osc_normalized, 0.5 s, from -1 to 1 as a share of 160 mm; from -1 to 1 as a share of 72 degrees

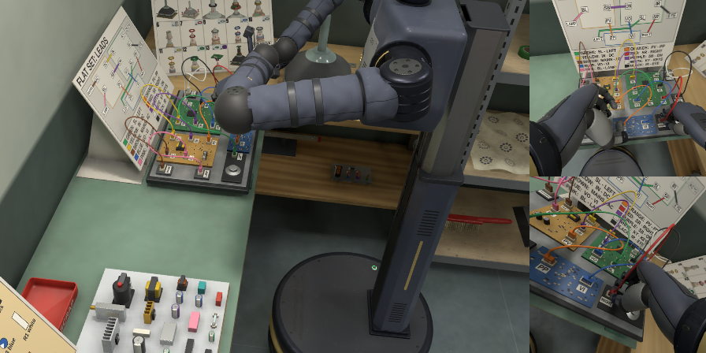R 421 -275 831, 1 8 -100, 100 -2 1, 0, tips 16 39 124, 19 55 126, 6 44 69, -10 40 61, -21 40 56. L 434 -123 956, -15 -52 -84, -93 -21 29, 14, tips 17 -26 106, 17 -67 108, 7 -43 74, -10 -40 66, -22 -39 60. Base. Camera 308 1279 1899, 1 -76 -65, -99 -8 7

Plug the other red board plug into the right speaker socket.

[-0.010, -0.002, -0.064, 0.000, 0.000, 0.000, 1.00, 0.001, 0.011, -0.002, 0.004, -0.012, 0.002, 0.000, 0.001, -0.034, 0.001, 0.005, -0.022, -0.006, 0.009, -0.027, 0.000, 0.000, 0.000, 0.000, 0.000, 0.000, 0.71, 0.000, 0.000, 0.000, 0.000, 0.000, 0.000, 0.000, 0.000, 0.000, 0.000, 0.000, 0.000, 0.000, 0.000, 0.000, 0.000, 0.000, 0.000]
